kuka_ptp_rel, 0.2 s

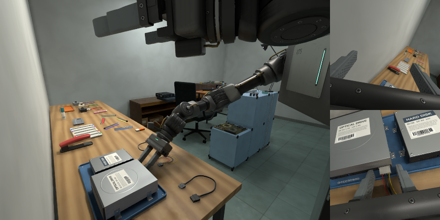R joints 56 -3 -70 55 -30 -21 -124, 657 160 31, 44 63 -64, 81 -58 0, 44. L joints 34 67 3 137 -57 -39 -68, 548 392 447, 99 -14 -7, -14 -99 6, 110. Torso joints 727. Camera 417 630 391, 29 -92 -26, -95 -30 0

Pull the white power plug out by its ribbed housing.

R: PTP_REL {A1 0.09, A2 -0.28, A3 -0.04, A4 -0.57, A5 0.10, A6 0.26, A7 -0.14}
